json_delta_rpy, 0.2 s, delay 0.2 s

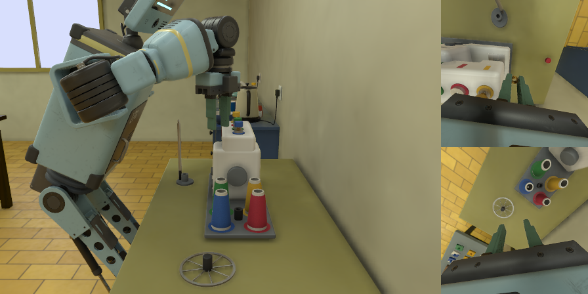R 398 -401 343, 0 -1 -100, 65 76 0, 38. L 414 160 271, 1 1 -100, 15 99 1, 13. Base. Camera 395 -1240 517, 1 96 -27, 100 -1 0

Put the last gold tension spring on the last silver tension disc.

{"left": {"position": {"x": 10.6, "y": -36.8, "z": 25.2}, "rotation": {"roll": 0.4, "pitch": 0.0, "yaw": -2.2}, "grip": 0.00}}
